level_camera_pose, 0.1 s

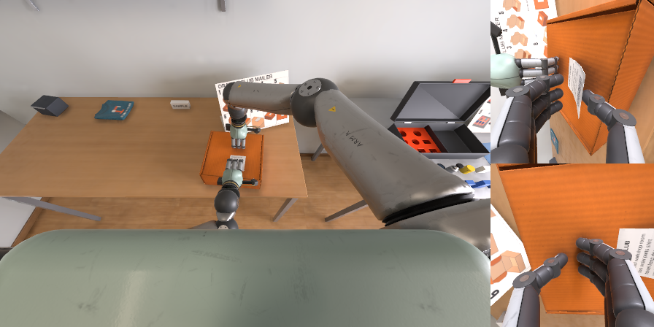R -28 665 500, 0 100 6, -9 6 -99, 12, tips 0 -16 145, 23 14 147, 0 14 147, -23 15 146. L -41 630 337, 7 56 82, -5 83 -56, 25, tips 0 22 145, 23 -21 146, 0 -21 147, -23 -21 146. Base. Head 0 60. Camera 1623, 0 87 49, 100 0 0
R493666375500600506491506401012t500500500i500500500m500500500r500500500 L490658334507556582495583444025t500500500i500500500m500500500r500500500 B500500500 E500500

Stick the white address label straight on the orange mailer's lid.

R493666375500600506491506401013i500501500 L490658335507556582495583444025
